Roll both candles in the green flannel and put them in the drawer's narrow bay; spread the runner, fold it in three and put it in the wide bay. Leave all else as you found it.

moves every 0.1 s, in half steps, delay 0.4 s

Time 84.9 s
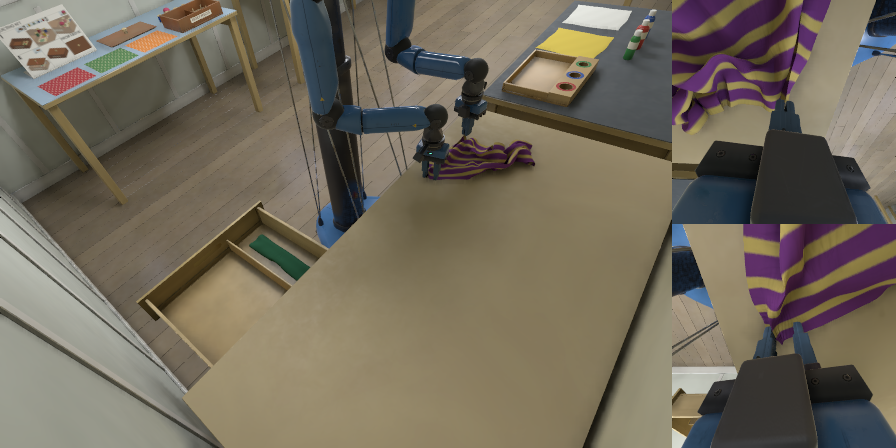C547 R551723499500600500588500452019e472656507 L588712541500600500433500574001e534655599

R505504496
R503504497
hold
R502504499
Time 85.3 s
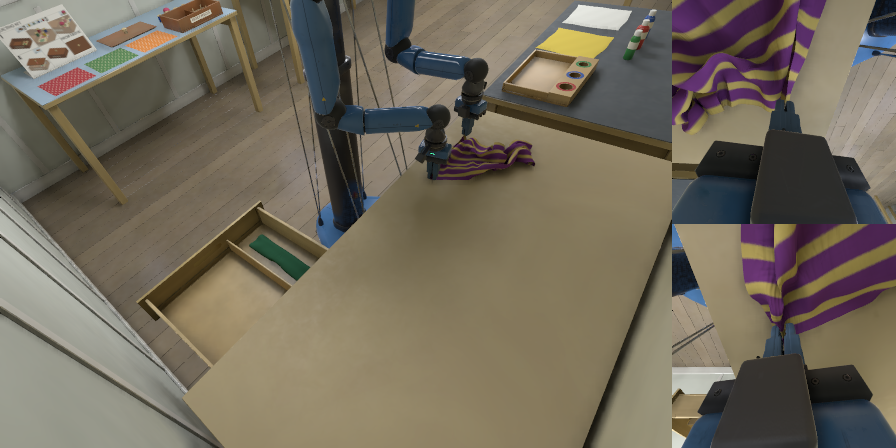C547 R553723499500600500587500452002e474656507 L588712541500600500433500574001e534655599

hold
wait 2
R504480494 L505488496
R510454487 L510474489
R517424479498502501500 L519460483500498500500
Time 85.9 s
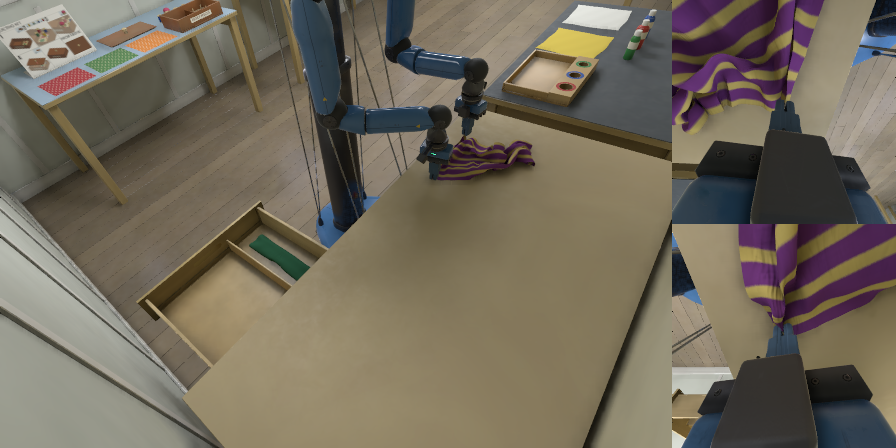C547 R553723498500600500587500451002e474656507 L588712541500600500433500574001e534655599

R525404472497504499500 L526450475499498498500
R535400461497504493500 L538440463495498493500
R545404449494504487500 L552430453489498490500
R557408442492504482500 L562422447485498487500
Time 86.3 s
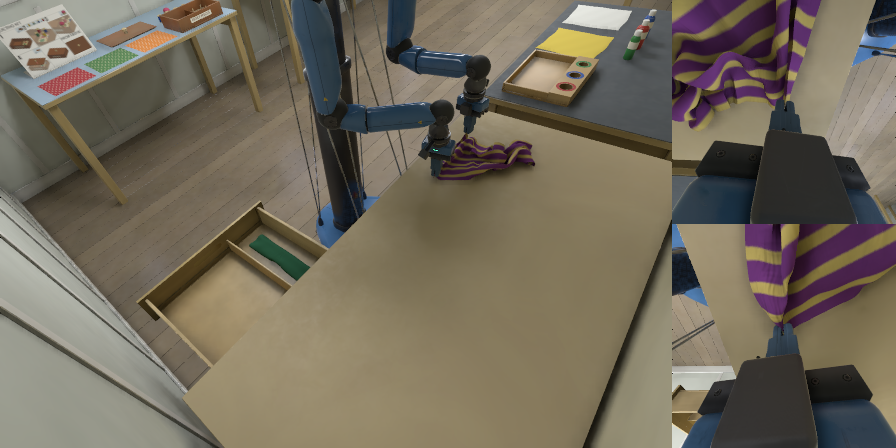C547 R555714496500600500587500451002e476656507 L591707539500600500432500574001e536656597

R564414437489504481500 L566418441485498485500
R565416434488504479500 L567416440484498483500
R563414435488504477500 L567414440483498481500
R560410437488506477500 L564412441482498479500
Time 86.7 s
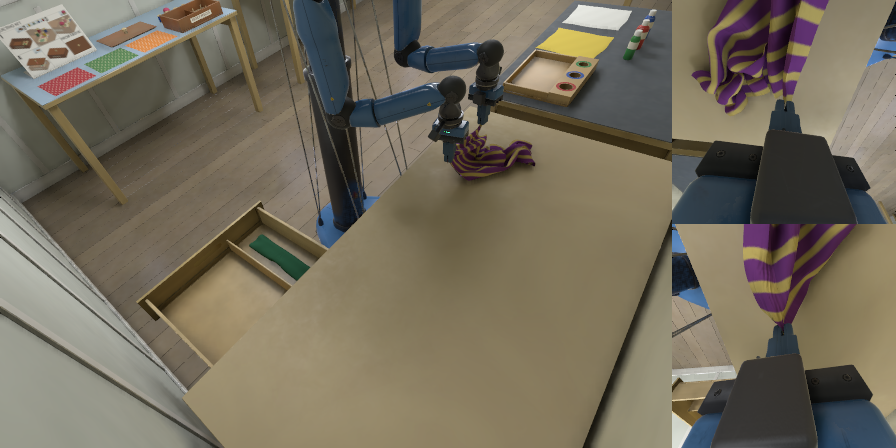C547 R565692485510599496585490448002e484655505 L601692529507599493432510572001e544656589

R556408438488506477500 L560408443480498480500
R554406439488506477500 L558406444480498480500
R554404439487506475500 L559404446480498480500
R552404440487506475500 L558404444481498482500
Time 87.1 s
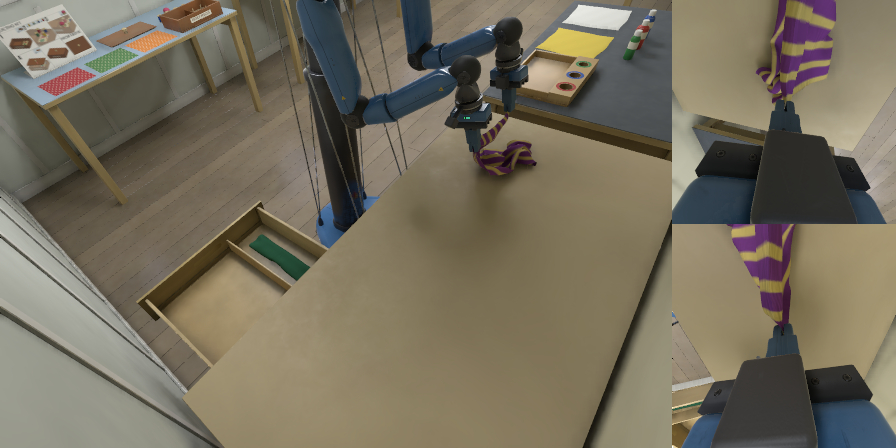C547 R578676473524596488581474447002e493654501 L614676517519597482433526569001e552655580

R552404440488506477500 L556404445481496482500
R552404440487506480500 L554404444481496482500
R550402441487504480500 L554402444483498481500
R549402441489504481500 L554402444485500485500
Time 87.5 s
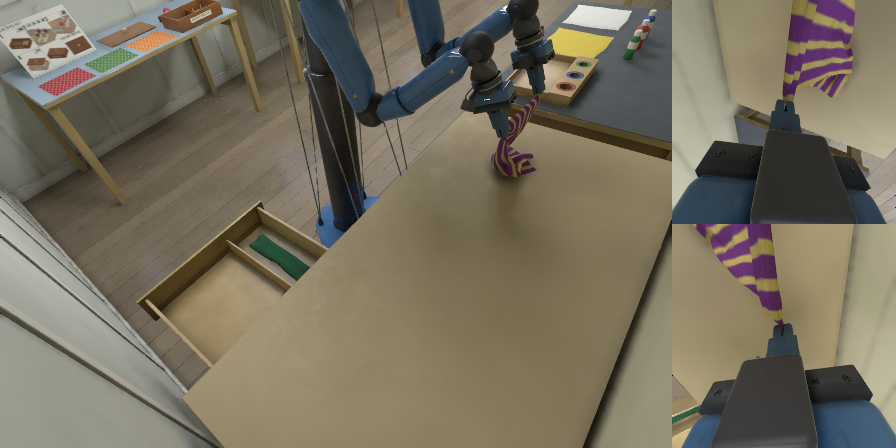C547 R591652458541588477571453447002e507649494 L629652503534588468438547562001e565650567

R550404439490504483500 L551404442485498487500
R550406441492504486500 L551406442488498488500
R551408438493504488500 L552410440490498491500
R557420431494504492500 L558420433493500494500
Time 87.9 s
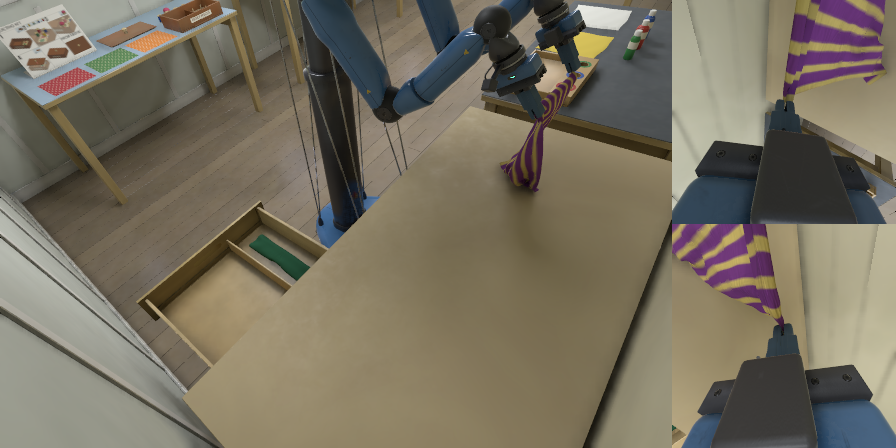C547 R602631444553578468561438450002e519641487 L641631491545578458444562554001e576642556

R563434424496504495500 L563432424496500495500
R567456418498502501500 L569456417497500499500
R571476412500500504500 L571476414501500502500
R571488412501500506500 L571488414503500503500
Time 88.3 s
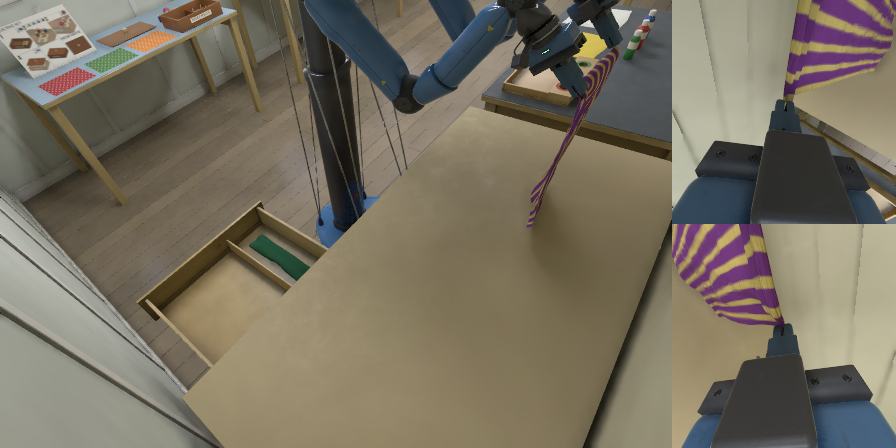C547 R614611430559572462554431452002e532628477 L653611477550572452447569549001e587629543

R563496420501502506500 L565496419504500505500
R522524462502502505500 L524524461504500505500
R473556514503500507500 L473556514504500505500
R442576547505500507500 L441576550505500507500
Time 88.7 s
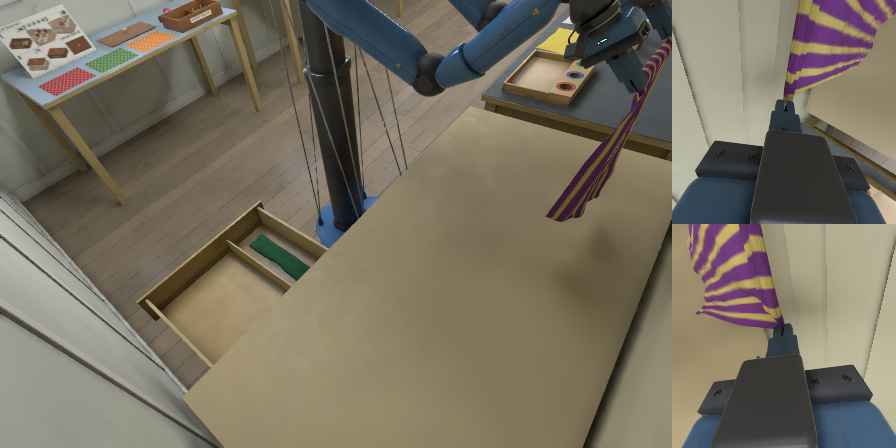C547 R630604412556573462555432451002e542609467 L669604458549573453446568550001e596610532

R432576558504500505500 L433576560505500507500
R430578559505500507500 L430580559505500507500
R433582556505500507500 L431584557508500508500
R435584555505500507500 L435586555508500508500
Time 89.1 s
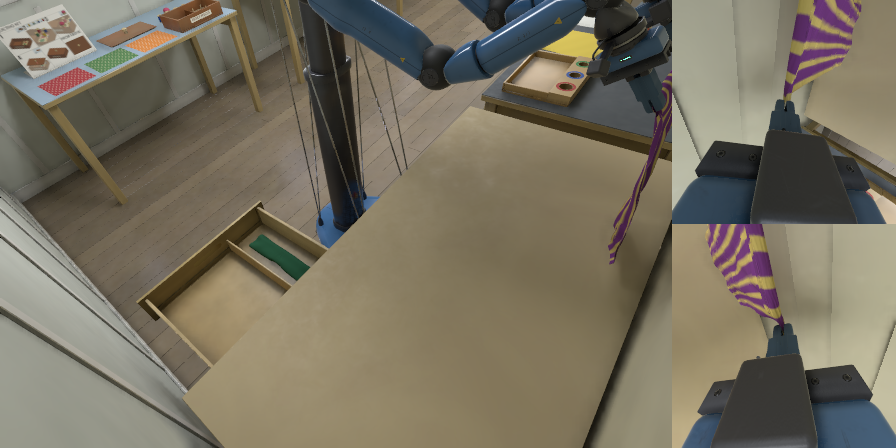C547 R630613409552577463558436449002e542608465 L669613455546576455444565552001e597608531

R434584553505500507500 L435584555505500507500
R433582556505500507500 L433582556505500507500
R432580558505500507500 L432580558505500507500
R431578557505500507500 L432580558505500507500
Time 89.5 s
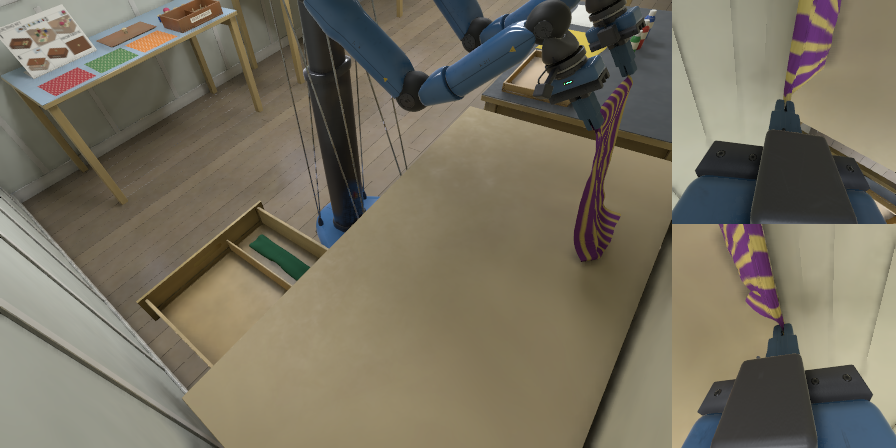C547 R613632423549580466561441447002e528631476 L652632469542581458441559554001e584631543

R433580556505500507500 L432582558507500506500
R435580555508500508500 L433582556508500508500
R435580555509500511500 L435580555508500509500
R435580555510500513500 L435580555509500511500
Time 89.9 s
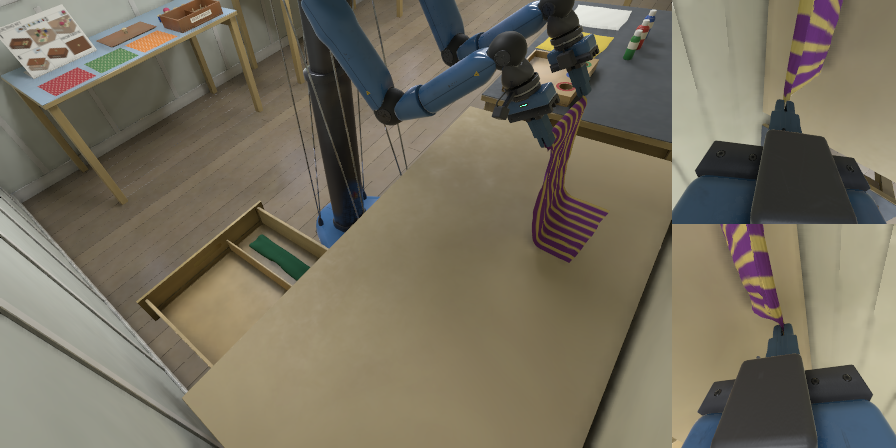C547 R598650435546584469563445445002e513644485 L637649482538584461438555556001e571644556

R433582556510500513500 L433582556512500512500
R431582557511500515500 L433582556515500513500
R431580557512500517500 L432580558515500515500
R433580556513498520500 L432580558517500519500
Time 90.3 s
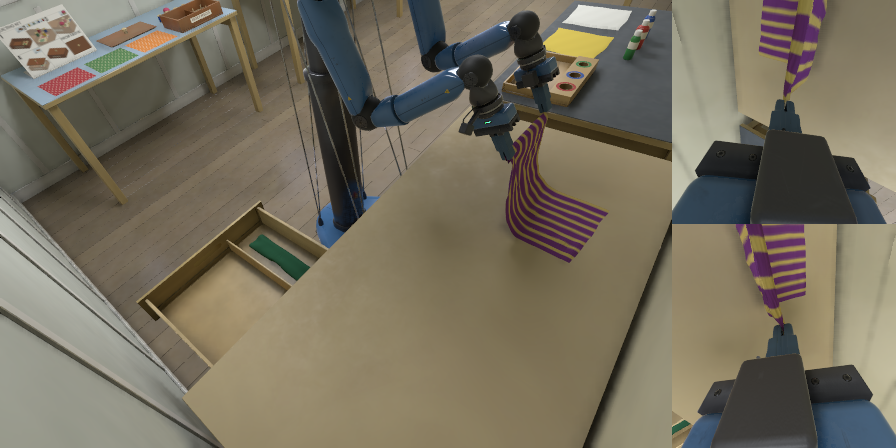C547 R586665446540588474566452443002e501651493 L624665492534587465435549559001e562651566

R433580556516498526500 L433580556520500522500
R433578556520500531500 L435580555527500525500
R433578556524500535500 L433578556531500530500
R435576555529500540500 L433574556534500533500
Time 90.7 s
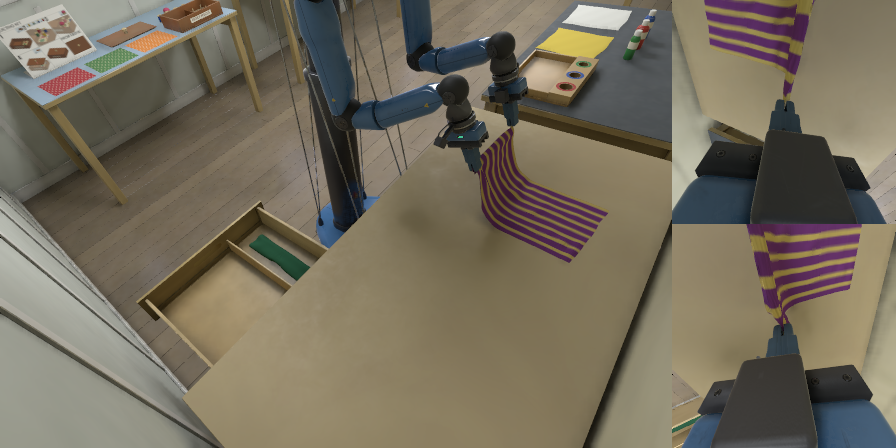C547 R569685460528594483572468439002e484655502 L607685506522594476430533564001e549655581

R436572552529500542500 L436572554536500537500
R439566551531500541500 L439566551537500538500
R443560549533500540500 L443560549535500539500
R460556533520500526500 L460556533522500525500
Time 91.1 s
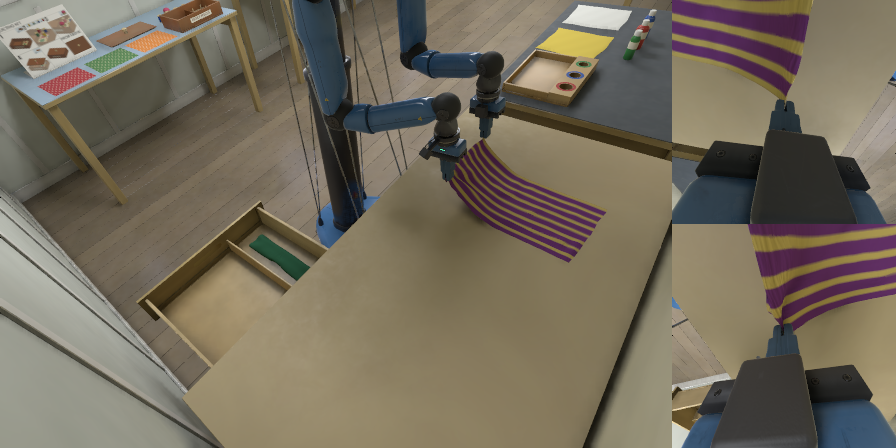C547 R556701471506600497577493436002e480656504 L594701517504600494427507568001e546656585

R480552515505500507500 L481552517505500507500
R493538505487500486500 L493538505487500486500
R498522501476500471500 L499524503476500471500
R498510501473500468500 L499512503472500466500
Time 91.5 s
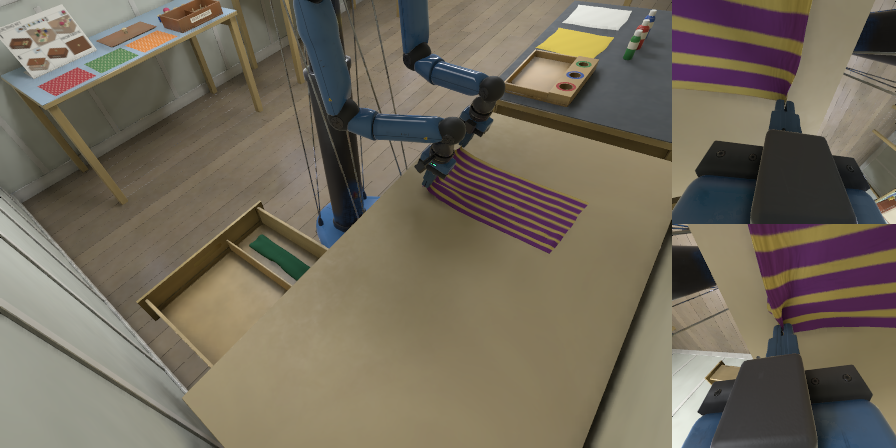C547 R542717482476595520573532439002e484655503 L581717528476595521430468564001e549655581

R500504500476500471500 L501510502475500467500
R502502499485500480500 L503512501484500479500
hold
hold
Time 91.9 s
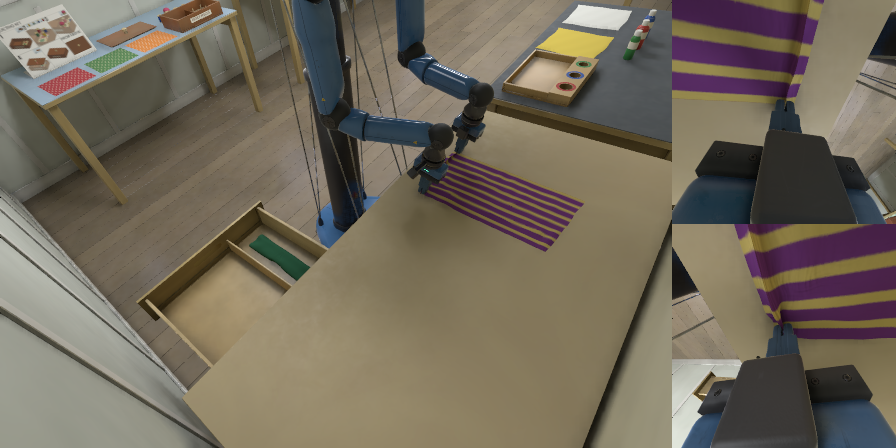C547 R541723483492599507576511436002e473656507 L580722529491599507427489567001e542656591

hold
L503510501
hold
R500502500498500501511 L503510501501500497511
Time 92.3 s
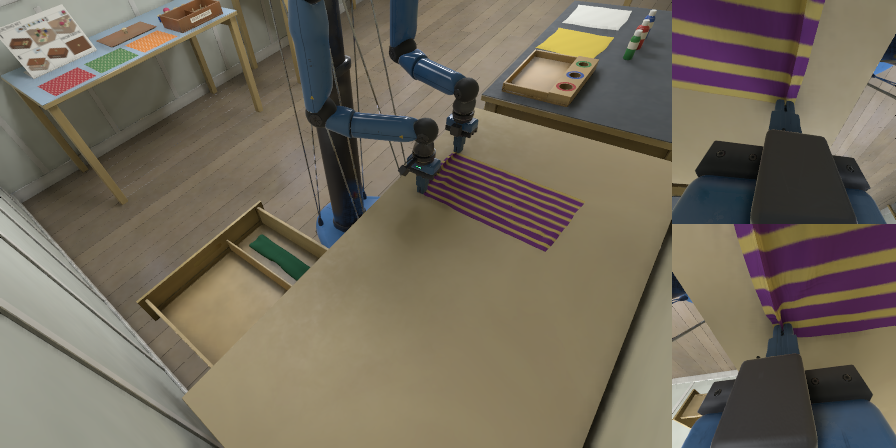C547 R541723483500600500577500436002e467656510 L580722529500600499427500568001e538656597

R496502502497500499500 L498512505498500496500
R490502507496500495521 L494512511498500495521
R483502510 L488512516
R481502513500500500518 L483512521502500499531
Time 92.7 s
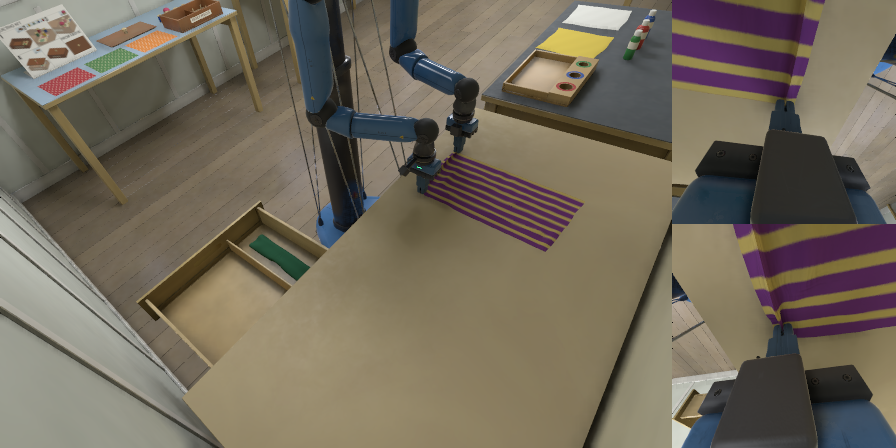C547 R541723483500600500577500436002e467656510 L580722529500600499427500568001e538656597

R483502512501500502500 L489500514
R484502509501500502509 L490500513501500502513
R488502507 L491500510
R490502507 L492500508
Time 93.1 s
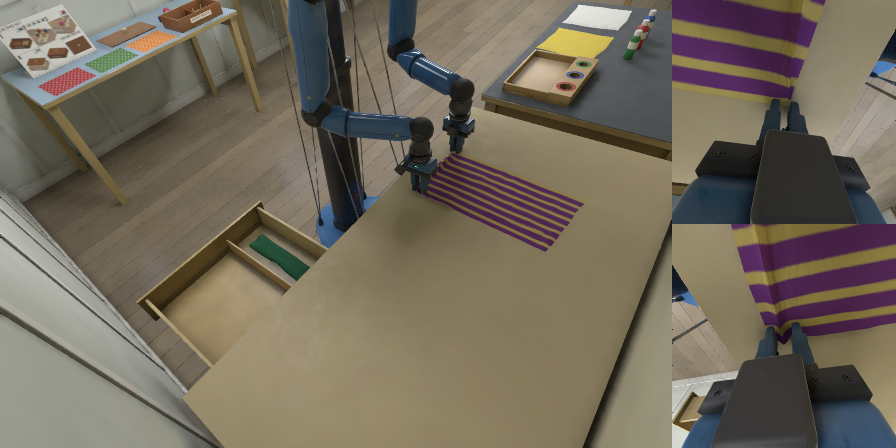C547 R539723484502600498577497436030e463655511 L578723531502600498427503568021e536655600

R493502503 L495500504502500499500
R496500502
R501484502501500502500 L497484499
R505464502502500504503 L500462496501500502503
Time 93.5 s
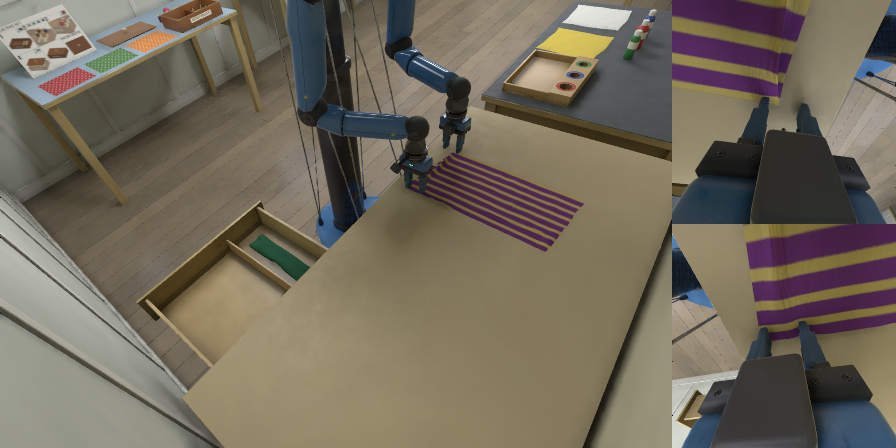C547 R536723486502600499577498436041e459655512 L575723534501600498427502568041e534655604

R527454486 L518452477
R551454467 L542454455501498502500
R569462452 L561462440
R578470444 L571470434
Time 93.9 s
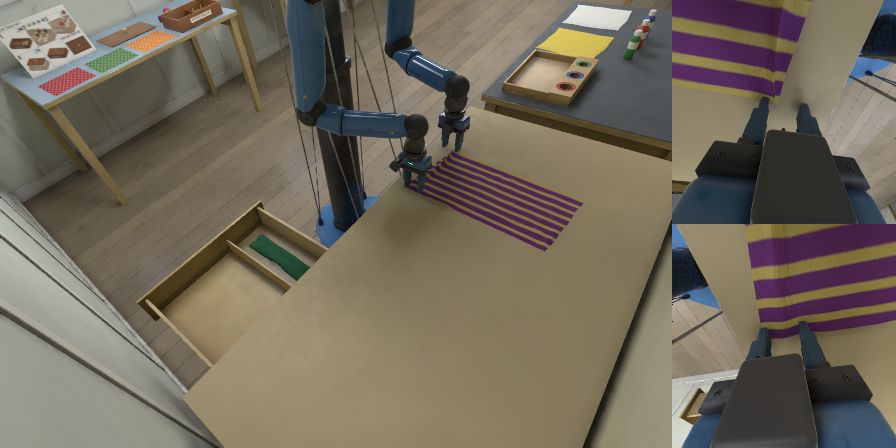C547 R536719487500600499577499436042e459655512 L575719534501600499427501568041e535655604

R582478438 L576476429503498501500
R585484436 L577482427
R589490434 L581490425499498498500
R590494432 L582496422499498498500
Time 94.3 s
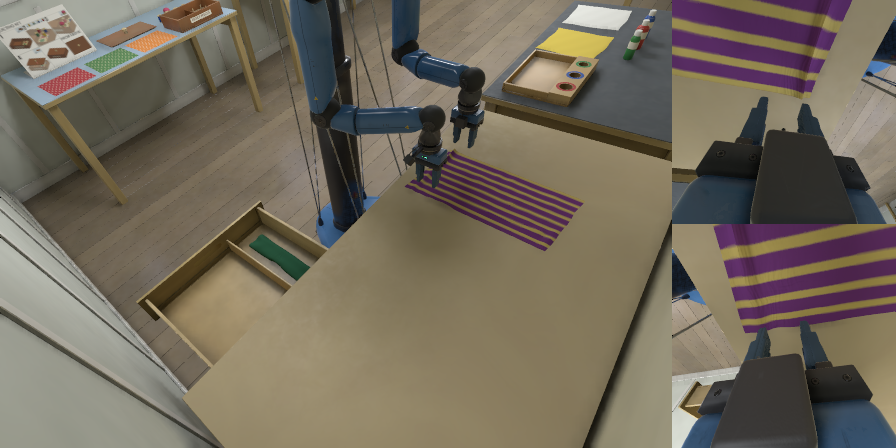C547 R549711478500600500577500436045e475656507 L587711522500600499426501567044e543656590

R592496431 L584496422500496500500
R592498431 L585496421
R589498434 L581498425
R581498440 L572498431499498498500
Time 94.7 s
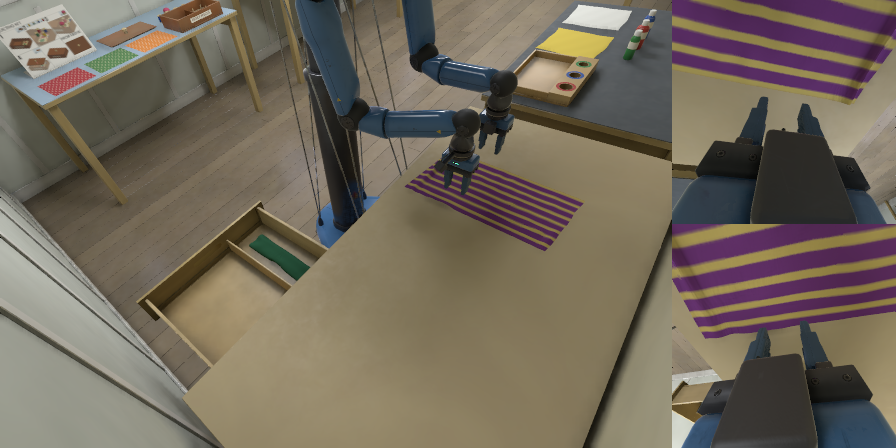C547 R569708463500600500577500436045e496652496 L604708506500600500425500566044e557653570

R564496452 L557498446
R545496467 L540498463
R523498483 L522498480
hold
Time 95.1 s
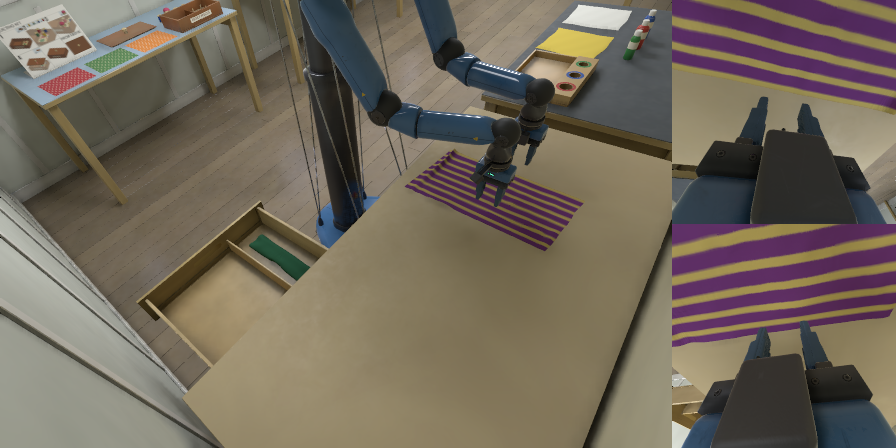C547 R586708450499600500577500436045e513645488 L620708491500600501424499565044e569645556

hold
hold
R500500500
R502508499e502506499 L500508500e501508502
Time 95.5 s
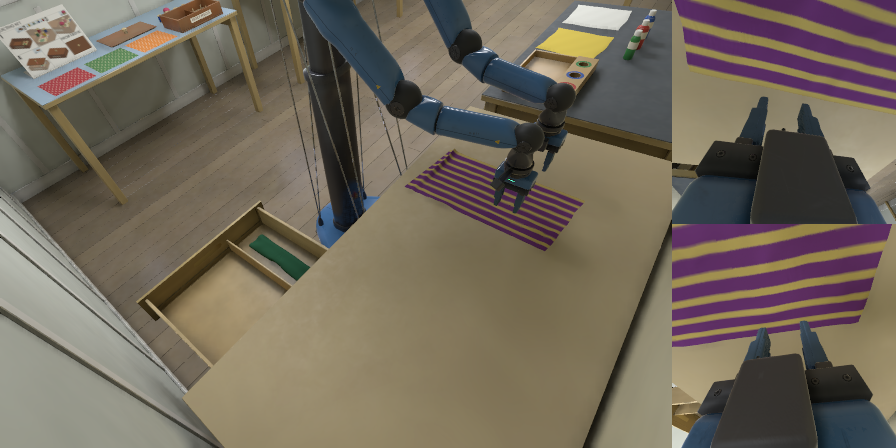C547 R595708444500600500577500436045e525635480 L628708484500600501424500564044e579635545

R502522499e502522499 L500524500e500524500
R500534500e500536500 L500534500e500536500
R498534501e500536500 L500532500e501536502
R498522501e500526500 L500522500e501526502
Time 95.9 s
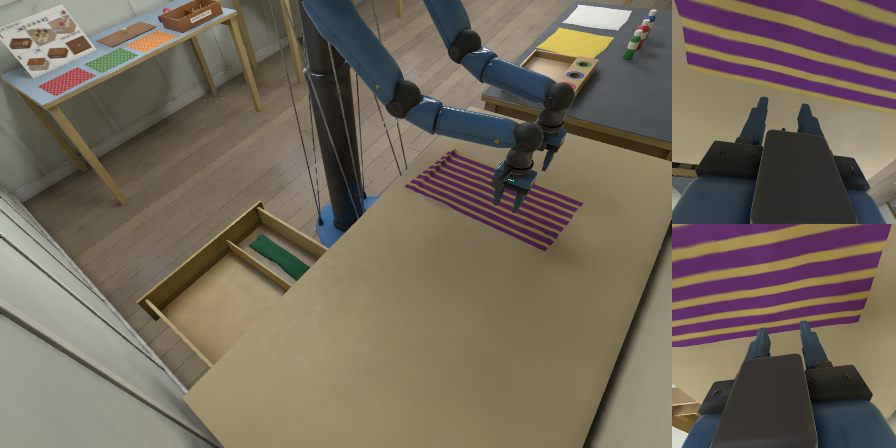C547 R594708444500600499577500436045e525636480 L628708484500600500424500564044e578636545

hold
hold
hold
hold
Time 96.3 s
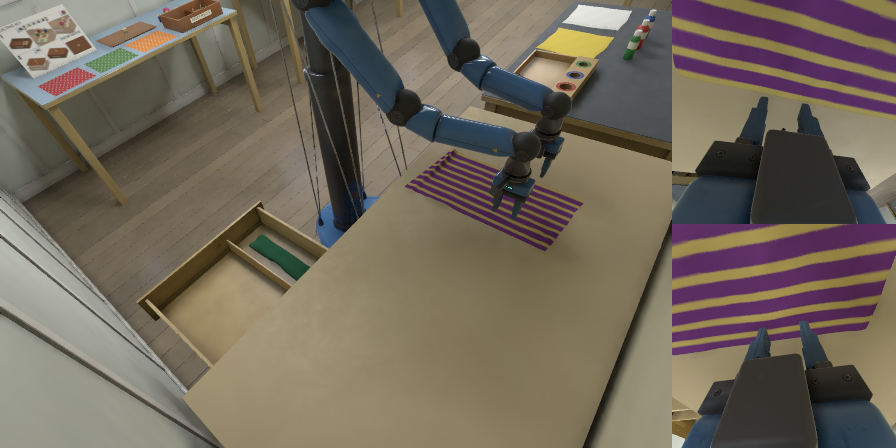C547 R595715444500600500577500436045e525643480 L628715484500600500424500564044e578643545

hold
R493510494502502499500 L499510487
R484520489502504499500 L500520476498502501500
R480528489 L500526471498504501500
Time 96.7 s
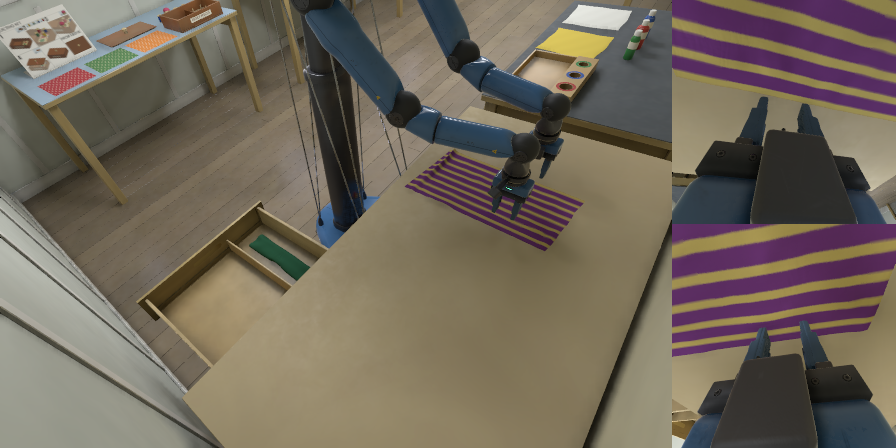C547 R594715444500600499577500436045e525643480 L628715484500600500424500564044e578643545

R483530490500504500500 L498530475500504500500
R491528495 L498526486
R496522500500500500492 L499520498500500500492
R497510503 L498512505
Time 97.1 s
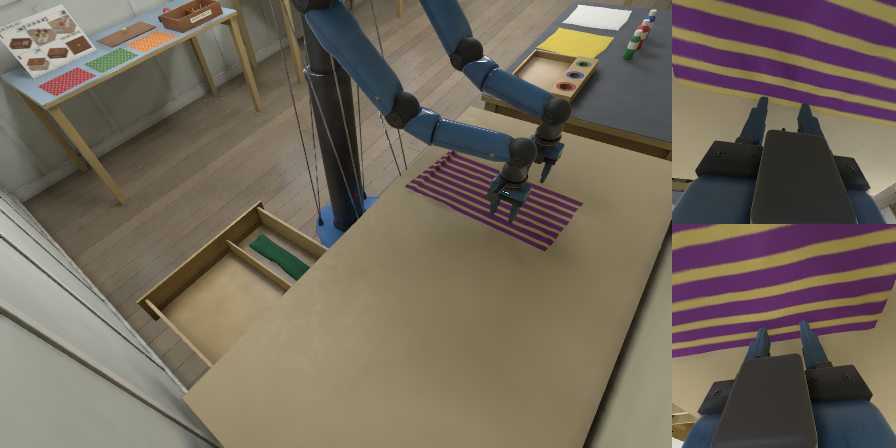C547 R592718442500600500576500435045e524643480 L628718481500600500424500565044e580641543

R494506507500500500490 L494506507500500500490
R492506508 L492506508
R492504506500500500490 L492504508500500500490
R492506506500500500490 L492506508501500502490
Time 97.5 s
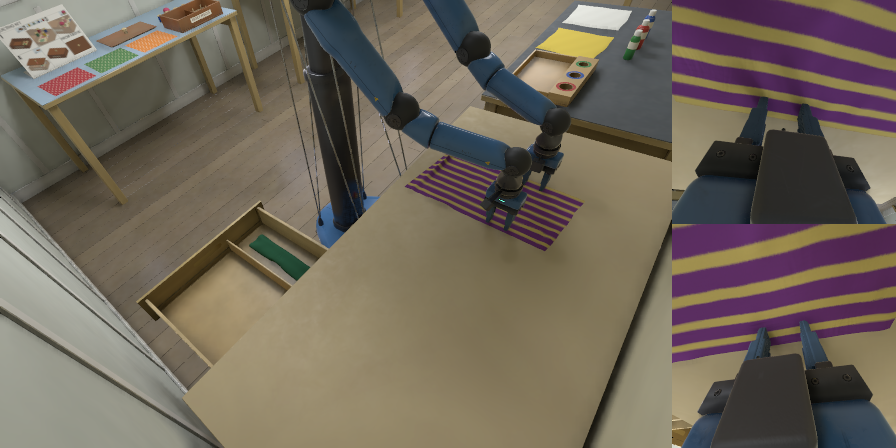C547 R591723441500600500575500434045e523643479 L628723478500600500425500566044e583635537

R492506508500500500490 L492506508501500502490
R492506508501500502490 L491506508500500500490
R492506508503500501490 L491506508500500500492
R492504508502500499493 L492506508501500502493
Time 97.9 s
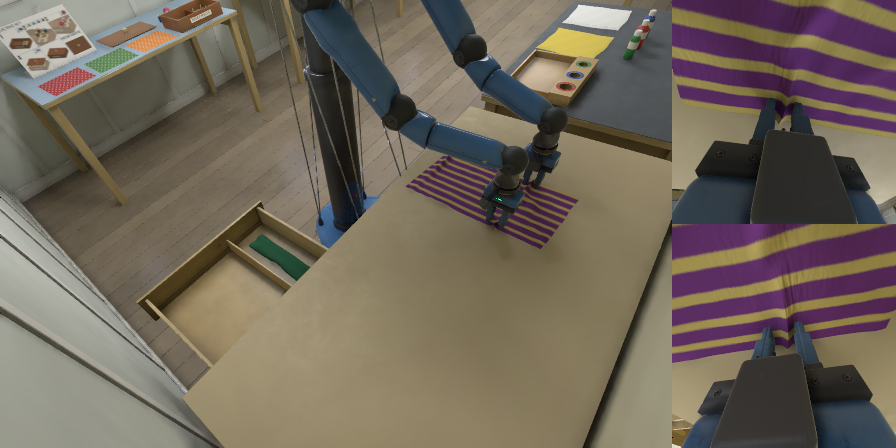C547 R589723443501600500575500434024e521645480 L627723479500600500425500566024e581638539

R493504505500500500495 L496506506501500502495
R495506504 L496506506
L496504506
R495504504 L496504506500500500500
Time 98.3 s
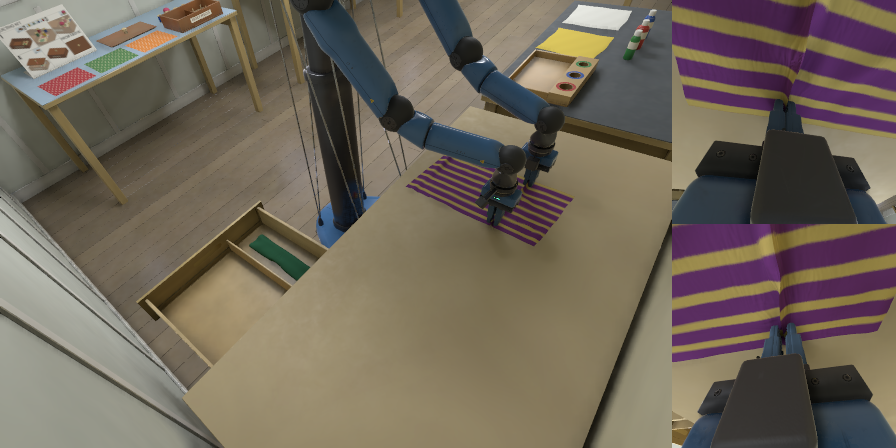C547 R588723444501600500575500433006e519647481 L625723480500600500425500566005e579640541

hold
hold
hold
hold
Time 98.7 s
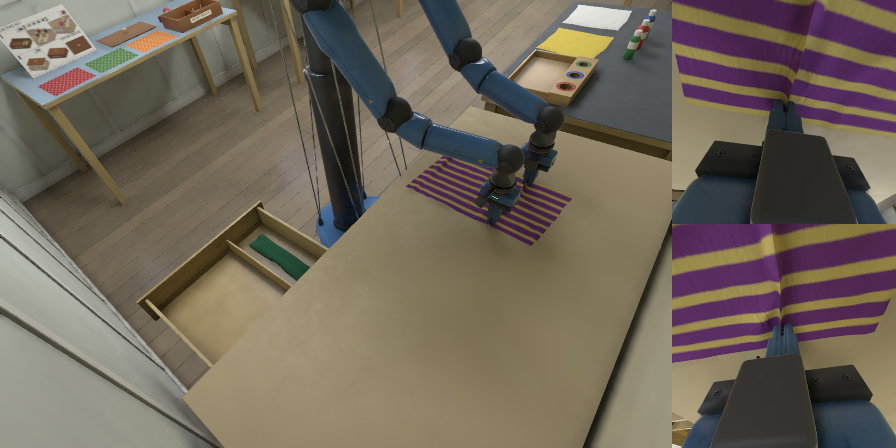C547 R587723444500600500575500433003e519647482 L625723481500600500425500566005e579641542

hold
hold
R493480505499500498500 L493480505497500499500
R488456512496500495500 L487456510496500495500
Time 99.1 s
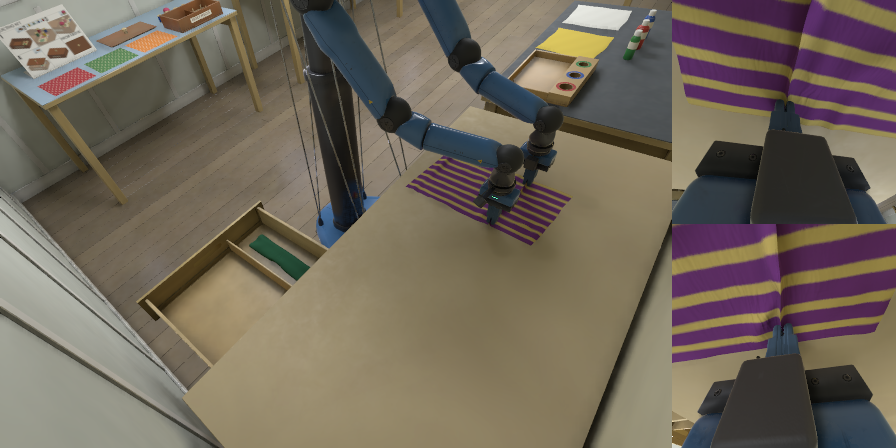C547 R587723444500600500575500433003e519647482 L625723481500600500425501566002e578641542

R482436519492500492495 L479436518492500492500
R472426525491500489500 L472424525491500489500
R461424535487500486500 L462424537487500486500
R449428544486500484500 L450428546486500484500
R439440555486500484500 L437440556486500484500
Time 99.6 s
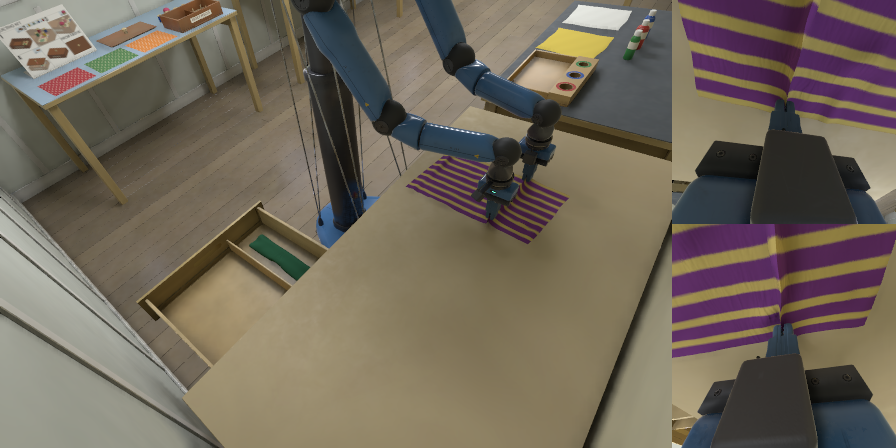C547 R586717446503600498575496433002e515650484 L623717482503600497425504566002e575646546

R430454564487500486500 L428454565487500486500
R421474570489500490500 L422472571491500489500
R419492573 L419492575495500493500
R420514572501500502500 L419514573501500502500
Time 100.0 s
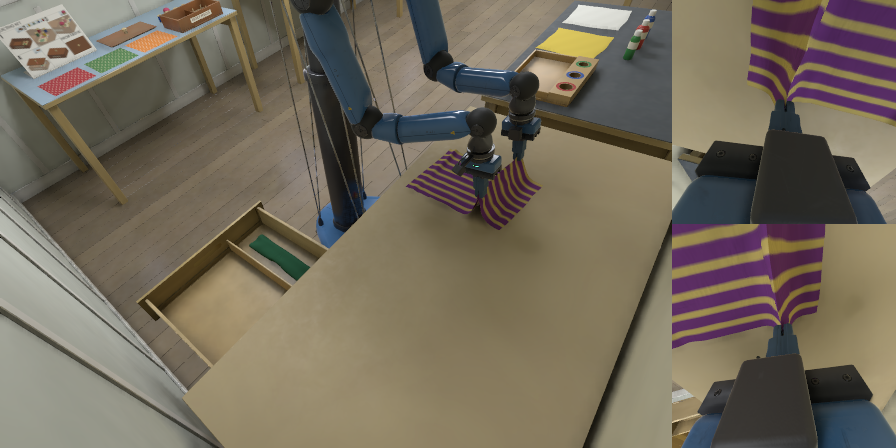C547 R575700456516598487573480435002e495660497 L612700492515598486427520565002e559659565

R423534569507500506500 L423534569506500508500
R433554560512500512500 L433554562512500512500
R442568552517500519500 L442568552517500519500
R454566540517500519500 L455566542517500519500
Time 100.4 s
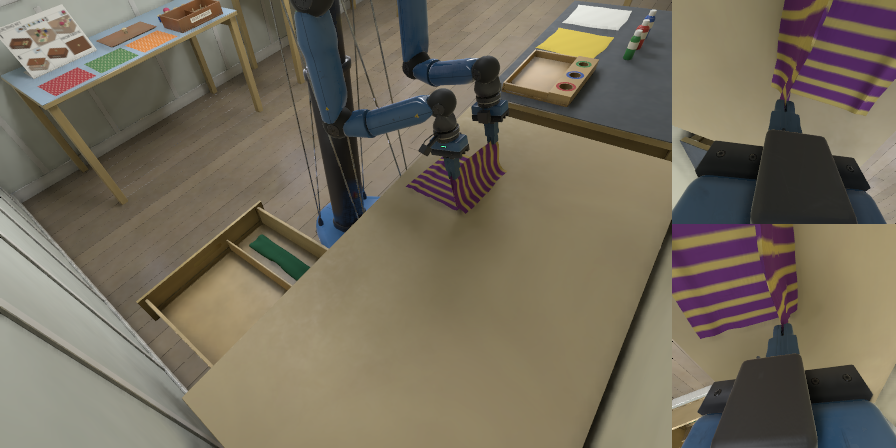C547 R557698471520596483572474436002e474663507 L595698508520596482428527564002e545663585

R465554531514500516500 L465552531514500516500
R478534520508500509500 L478532519508500509500
R491512508504500505500 L491512508504500505500
hold
